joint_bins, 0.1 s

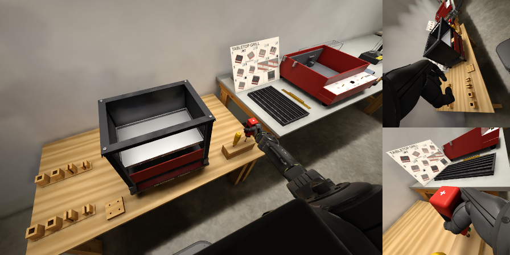R joints 8 38 -5 52 -25 -1 144, 548 -551 195, 84 28 -46, 28 -96 -8, 17, tips -2 22 101, 23 49 102, 5 52 103, -9 66 102, -23 69 91. L joints 47 119 -65 102 148 -61 -98, 314 511 491, 17 5 -98, -46 89 -3, 8, tips 14 -25 90, 14 -55 92, 5 -37 62, -8 -33 55, -18 -33 50. Torso joints 829. Base. Head -23 49. Camera 124 -31 857, 60 -26 -75, -40 -92 0

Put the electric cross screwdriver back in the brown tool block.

132 124 133 120 125 133 123 5 128 128 128 128 128 128 128 128 128 128 128 128 128 128 128 128 128 128 128 128 128 128 27 128 128 128 128 128 128 128 128 128 128 128 128 128 128 128 128 128 128 128 128 128
